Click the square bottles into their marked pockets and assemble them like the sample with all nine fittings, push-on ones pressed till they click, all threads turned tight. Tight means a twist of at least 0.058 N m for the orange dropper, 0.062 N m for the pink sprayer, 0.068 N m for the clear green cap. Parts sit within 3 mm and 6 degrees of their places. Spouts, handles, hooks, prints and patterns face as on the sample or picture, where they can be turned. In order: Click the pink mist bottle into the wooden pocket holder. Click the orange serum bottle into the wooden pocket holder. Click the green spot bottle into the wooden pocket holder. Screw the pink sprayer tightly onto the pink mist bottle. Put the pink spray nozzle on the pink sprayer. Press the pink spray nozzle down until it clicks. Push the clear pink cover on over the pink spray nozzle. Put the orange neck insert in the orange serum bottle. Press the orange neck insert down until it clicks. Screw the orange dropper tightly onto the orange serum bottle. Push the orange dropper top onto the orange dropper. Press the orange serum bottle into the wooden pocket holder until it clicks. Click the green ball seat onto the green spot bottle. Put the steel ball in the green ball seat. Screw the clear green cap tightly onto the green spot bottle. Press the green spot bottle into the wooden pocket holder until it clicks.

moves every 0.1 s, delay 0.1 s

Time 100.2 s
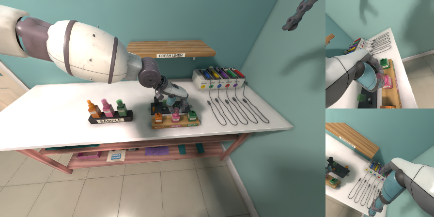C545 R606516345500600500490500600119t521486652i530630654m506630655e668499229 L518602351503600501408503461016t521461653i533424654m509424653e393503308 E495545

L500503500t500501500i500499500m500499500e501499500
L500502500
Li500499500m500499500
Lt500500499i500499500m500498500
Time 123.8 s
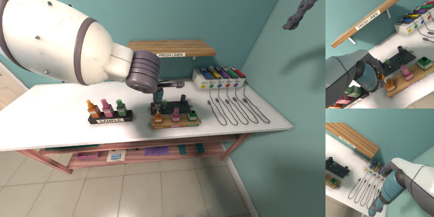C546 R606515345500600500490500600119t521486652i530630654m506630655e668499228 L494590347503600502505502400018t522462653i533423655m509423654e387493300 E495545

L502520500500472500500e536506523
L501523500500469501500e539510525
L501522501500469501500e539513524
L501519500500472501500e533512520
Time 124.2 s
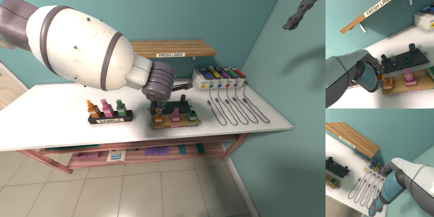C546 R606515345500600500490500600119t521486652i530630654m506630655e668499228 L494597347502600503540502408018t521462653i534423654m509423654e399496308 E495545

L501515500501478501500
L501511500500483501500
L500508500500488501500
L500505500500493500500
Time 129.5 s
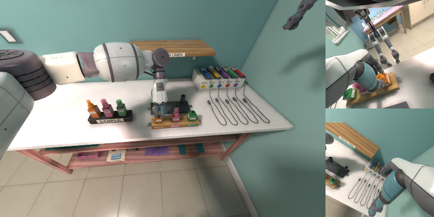C546 R606515345500600500490500600119t521486652i530630654m506630655e668499228 L494605348498600498480501598018t522461653i534423654m508424654e402538319 E495545

L500502501
L500502501500501500500t500495499i500503499m500502499
L500502501500503500500t500499500i500501500m500501500
L500502500500504500500t500501500i500499500m500499500e503497501
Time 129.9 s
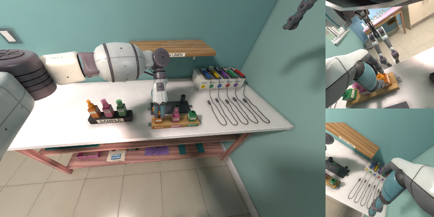C546 R606515345500600500490500600119t521486652i530630654m506630655e668499228 L494605348498600498481501598018t521462653i534423654m508423654e403538319 E495545

hold
Lt500501500i500499500m500499500
Lt500501500i500499500m500499500
L500500501501497499500t500504500i500496500m500496500
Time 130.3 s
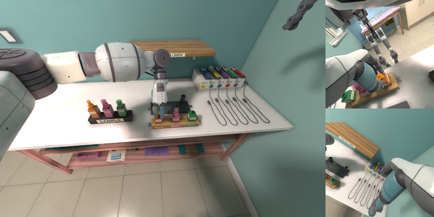C546 R606516345500600500490500600119t521486652i530630654m506630655e668499228 L494606348498600498484502599021t521463653i534421654m508422654e404537319 E495545

L500498500502491498500t500504500i500495500m500495500
L499497499502481498500m500497500
L499498499502470498500i500499500m500498500e470499486
L498499499501461499500
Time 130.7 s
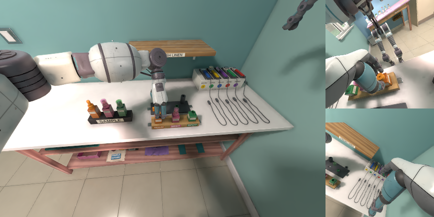C546 R606516345499600500490500600119t521486652i530630654m506630655e668499228 L494605348499600500467500594029t521467653i534417654m508418654e399538317 E495545

L498499500500453499500i499500500e457495476
L499500500500449499500m501499500
L499499500501447499500e457488471
L499499499501449498500e460482470
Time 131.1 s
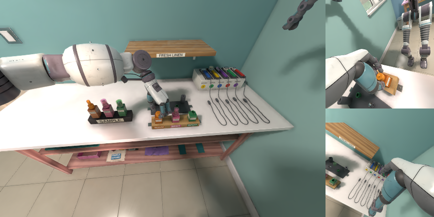C546 R606515345499600500490500600119t521486652i530630654m506630655e668499228 L494605348498600501416498555030t521467653i533417654m509417654e384536308 E495545

L499498499501454498500
L500498499501459498500
L501499499501464498500e486471484
L500499499501468498500
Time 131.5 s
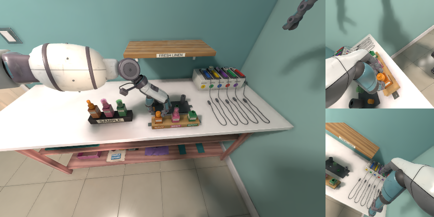C546 R606515345499600500490500600119t521486652i530630654m506630655e668499228 L494605348499600501400499495030t521467653i533417654m509416654e372528299 E495545

L500499500501471499500
L500500499500473500500
L501500499500473500500e497499497
L501500499501472500500e494513498
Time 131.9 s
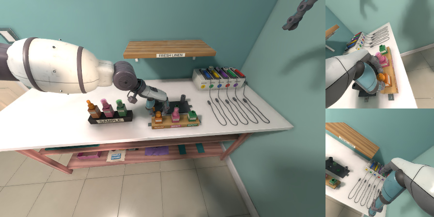C546 R606516345500600500490500600119t521486652i530630654m506630655e668499228 L494605348499600500410500456030t521467653i533417654m509416654e370516295 E495545

L500500500501471500500
L500499500501469500500
L500500500501465500500
L501500500501462500500e514508515
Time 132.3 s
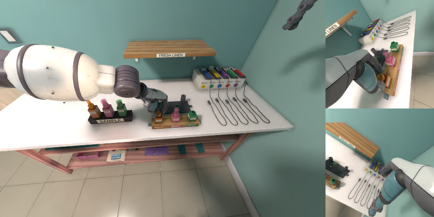C546 R606515345500600500490500600119t521486652i530630654m506630655e668499228 L494605348500600500436500423030t521467653i533417654m509416654e369520295 E495545

L501500500501457500500
L502500500500452501500e536502529
L501500500500449501500
L502500500500448502500e553501535
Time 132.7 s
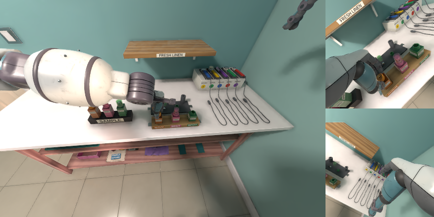C546 R606515345500600500490500600119t521486652i530630654m506630655e668499228 L494605348501600500493500400030t521467653i533417654m509416654e377524303 E495545

L501501499500450502500
L501499500500454502500e551502527
L500500499500463502500e542490519
L501500500500473502500e535478513
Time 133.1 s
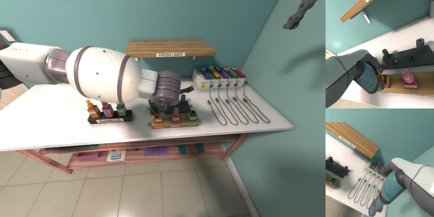C546 R606515344500600500490500600119t521486652i530630654m506630655e667499228 L494604347502600501557499418030t521467653i533417654m509416654e395525314 E495545

L500500500500484502500e524481508
L500501499499492502500
hold
hold
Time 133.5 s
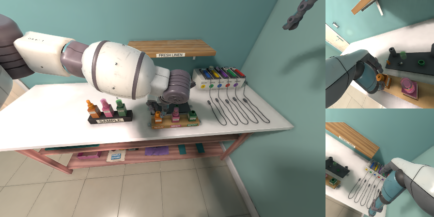C546 R606515345500600500490500600119t521486652i530630654m506630655e667499228 L494605348500600501572501431030t521467653i533417654m509416654e405520318 E495545

hold
L499500499500503500500t501498500i500501500m500502500
L499500499500504500500t501495500i500504500m500504500
L499500499500503500500m500504500
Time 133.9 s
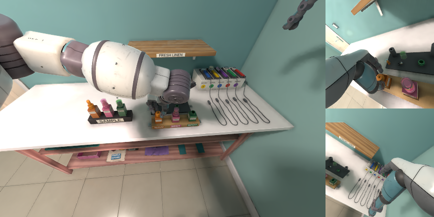C546 R606515345500600500490500600119t521486652i530630654m506630655e668499228 L494605347500600500571501429029t521466653i533417654m509417654e405519318 E495545

Lt500496500i500504500m500505500
Lt500497500i500504500m500505500
L500500500500502500500t500501500i500504500m500505500
L500501500500508500500t500499500i500499500m499500500
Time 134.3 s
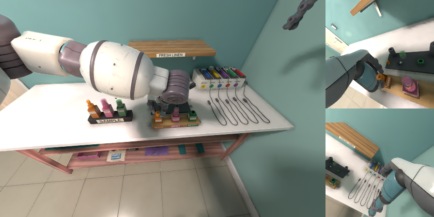C546 R606515345500600500490500600119t521486652i530630654m506630655e668499228 L494605347500600501569501428020t522463653i533422654m509423655e404519317 E495545

L499501500499517500500t500495498i500500499m500501499e487495493
L499501499499529500500t500490497i500501499m500502498
L499501500500540499500t500489497i499504499m500504498e464492480
L498502499500549499500t500491498
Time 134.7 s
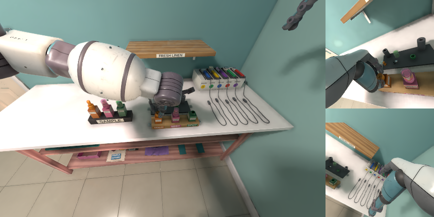C546 R606516345499600500490500600119t521486652i530630654m506630655e668500228 L494606347499600500545500411019t522461652i534421654m509423654e399518315 E495545

L498500500500554499500e448496467
L498501499500554499500
L499500500500551498500i500504499e458497468
L499500501499546498500
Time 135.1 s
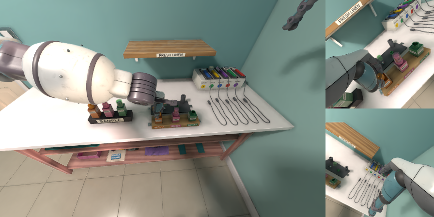C546 R606515344499600500490500600119t521486652i530630654m506630655e668499228 L494605347498600501475500403018t522461653i533422654m509423654e381515304 E495545

L499501501499540498500e481490481
L499501501499535499500e493482488
L499501500500532499500
L500500501499529499500e501484496
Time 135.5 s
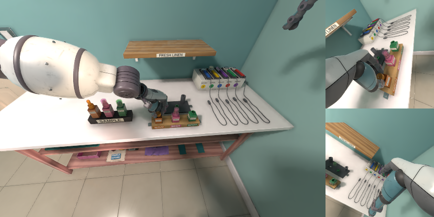C546 R606515344500600500490500600119t521486652i530630654m506630655e668499228 L493605347498600501428499431018t522461653i534422654m509423654e373511296 E495545

L499500501499526499500
L500501502499525499500e497514502
L500501501499526499500e490538503
L500501501499528499500e488556505
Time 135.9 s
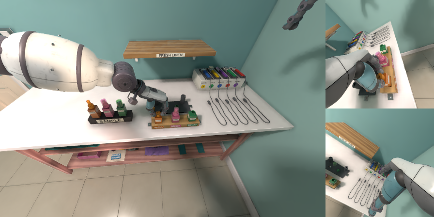C546 R606515345500600500490500600119t521486652i530630654m506630655e668499228 L493605348499600501408500462018t522461653i534422654m509423654e372509295 E495545

L500500501500531500500e496556508
L500501501499533500500
L500500501499536500500e515531516
L501501500499542500500
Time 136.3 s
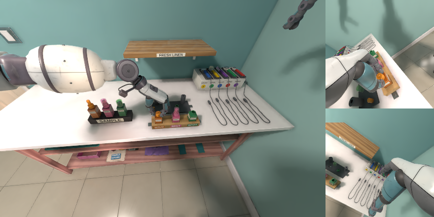C546 R606515344500600500490500600119t521486652i530630654m506630655e668499228 L493605348500600501400500505018t522461653i534422654m509423654e370529297 E495545

L501501500500548500500e532520526
L501501500499553501500
L501500501499555501500e548508532
L502501501499552502500
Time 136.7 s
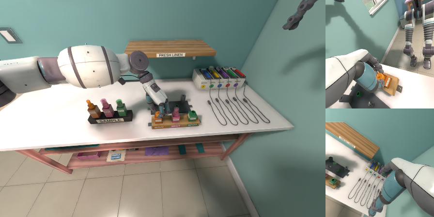C546 R606515344500600500490500600119t521486652i530630654m506630655e668499228 L493605348501600501425500566018t522461653i534422654m509423654e381538307 E495545

L502500501500546502500e544499524
L501500500500535502500e535495518
L500500500500524502500e525488512
L500500500500513502500
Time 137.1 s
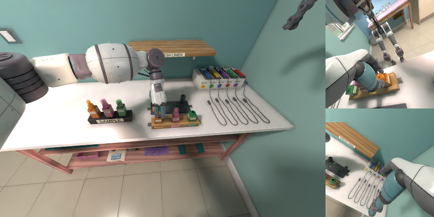C546 R606515345500600500490500600119t521486652i530630654m506630655e667499228 L494605348502600500474500597018t522461653i534422654m509423654e397539316 E495545

L500500500
hold
hold
Lt500492498
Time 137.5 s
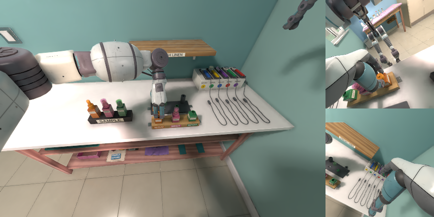C546 R606515344500600500490500600119t521486652i530630654m506630655e668499228 L494605348501600500481500598018t522461653i534422654m509423654e401536318 E495545

L500500500500502500500t500496499i500502499m500502499
L500500500500503500500t500501500i500499500m500499500
hold
L500500500500501500500i500499500m500499500
Lt500501500i500499500m500499500
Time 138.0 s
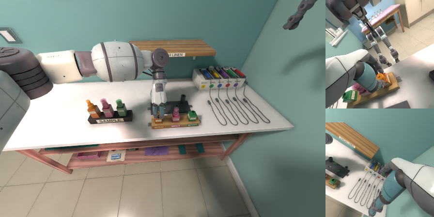C546 R606515344500600500490500600119t521486652i530630654m506630655e668499228 L494605348500600500484500599021t522462653i534421654m509422654e401536318 E495545

L500500500500499500500t500502500i500498500m500498500
L500500500500493500500t500503500i500497500m500496500
L500499500500485500500i500498500m500497500e489497495
L499499500500473500500t500502500m500498500
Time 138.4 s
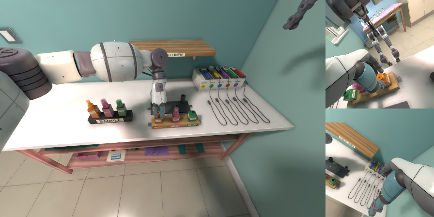C546 R606515344500600500490500600119t521486652i530630654m506630655e668499228 L494605348500600500478500598026t522465653i534418654m509419654e401537318 E495545

L498499500500463500500t500502500i500499500m500499500e468499484
L498500499500455500500e458498477
L499499500501450499500e455493473
L499499500501448499500
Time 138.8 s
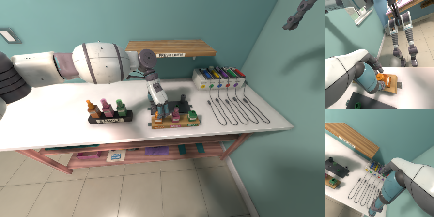C546 R606515345499600500490500600119t521486652i530630654m506630655e668499228 L493605348499600500432499573029t521467653i534417654m509417654e390536312 E495545

L499500499500448498500e459485470
L500499499500453498500m500499501
L500499499501458498500e475474477
L500499499501462499500
